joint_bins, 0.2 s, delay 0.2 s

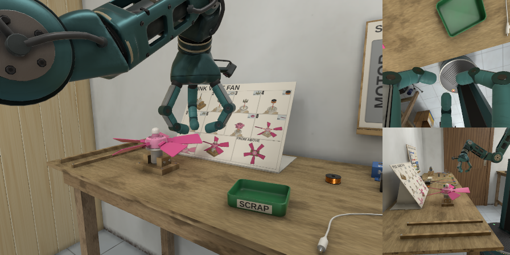R joints 40 17 105 31 -94 138, 436 -225 950, 0 0 -100, -98 -22 0, 37, tips 0 -27 137, 23 13 136, -23 13 136. Torso joints 751. Base. Camera -20 -275 1035, 98 13 -16, 12 -99 -3

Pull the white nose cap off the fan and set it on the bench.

128 128 127 128 128 128 65 128 128 128 128 128 128 128 128 128 128 117 127 149
